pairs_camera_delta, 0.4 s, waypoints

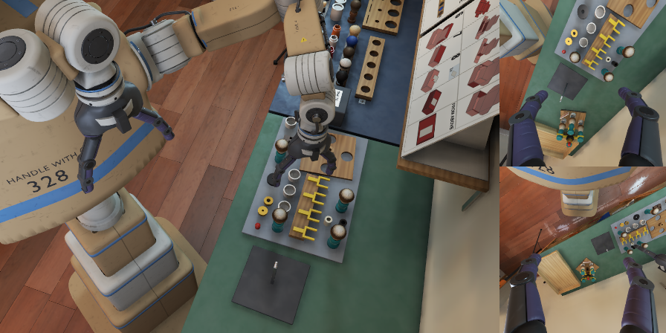R -187 -13 655, 0 56 83, 75 -55 37, 126, tips 0 -74 146, 0 74 147. L 124 22 976, -1 60 80, 96 -21 17, 113, tips 0 65 147, 0 -64 147. Base. Camera 1151, 2 -54 -84

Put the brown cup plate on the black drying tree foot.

R: position x=+0 y=-2 z=+1 rotation rx=-0.1 ry=+0.0 rz=+0.0 | L: position x=+35 y=-28 z=+88 rotation rx=-4.4 ry=+1.2 rz=+0.2 grip=-24 thumb thumb_x=+0 thumb_y=-10 thumb_z=+0 index index_x=+0 index_y=+16 index_z=+0 | base forward=+0 left=+0 turn_left=+0.0
